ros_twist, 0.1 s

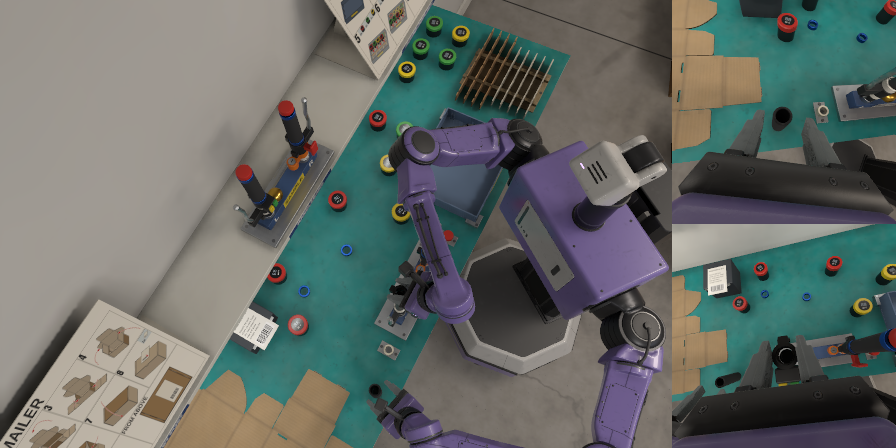R 475 -45 281, 36 -46 -81, -79 -61 -1, 34. L 610 147 132, 25 -59 -77, -92 -39 0, 54. Base. Camera 605 214 1556, -4 -35 -94, -92 39 -10

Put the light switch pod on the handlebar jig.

right_twist: {linear: {x: 0.000, y: -0.001, z: -0.111}, angular: {x: 0.00, y: 0.00, z: 0.00}}
right_gripper: {position: 0.024}
left_twist: {linear: {x: 0.000, y: 0.000, z: 0.000}, angular: {x: 0.00, y: 0.00, z: 0.00}}
left_gripper: {position: 0.054}
cmd_vel: {linear: {x: 0.000, y: 0.000}, angular: {z: 0.00}}
